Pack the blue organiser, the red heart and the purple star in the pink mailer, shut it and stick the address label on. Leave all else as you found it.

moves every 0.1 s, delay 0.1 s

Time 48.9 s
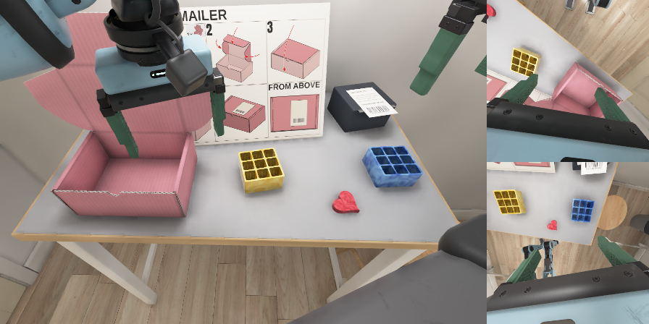C549 R568544323500600500593500537110e627500274 L476560312500600500407500463110e414522268

hold
L500501500
R500501500e500498500 Le500499500
Re501496501 Le499497499
Re502494501 Le499495499
R500501500e502491501 Le499494499
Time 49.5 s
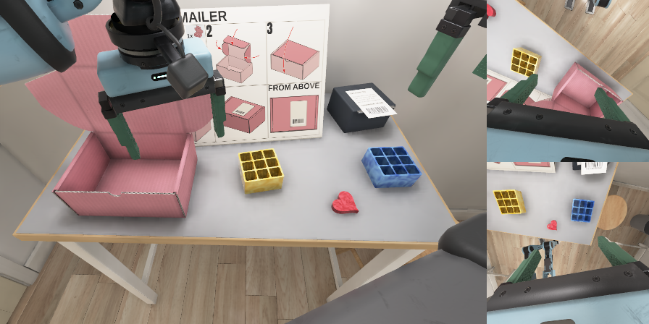C549 R568546323500600500593500537110e627500275 L476562312500600500407500463110e414522268

Re502490501 L500502500e499493499
R500501501e501488501 Le499492498
Re501487502 Le499491498
Re502485502 Le500489498
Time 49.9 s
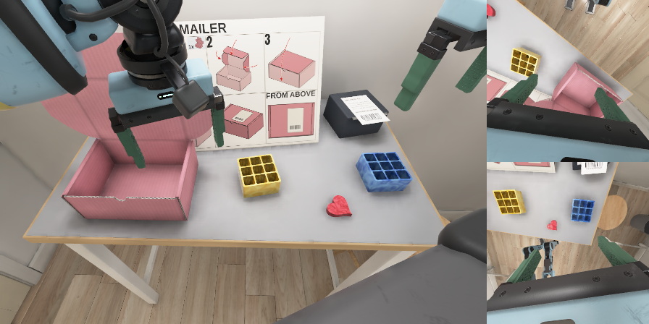C549 R567552325500600500593500537110e627502277 L476569314500600500407500463110e413526269

R499501500e501483502 Le500488497
Re500482502 Le501488497
Re500482501 Le501488497
R500500501e500482501 Le502488496
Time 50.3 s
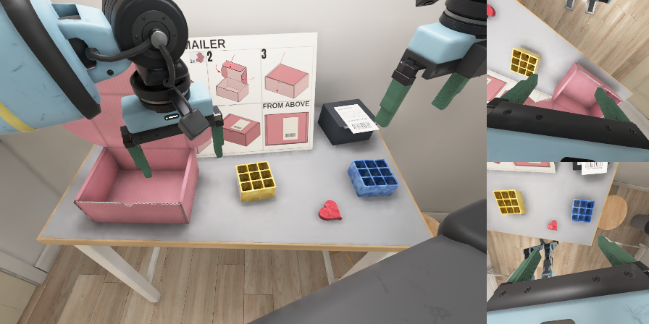C549 R565564329500600500593500537110e626505281 L474581317500600500407500463110e412531271

Re499483501 Le502489496
R500499500e499484501 Le502490496
Re499486501 L500500500e502492496
Re499488500 L500498500e502492497
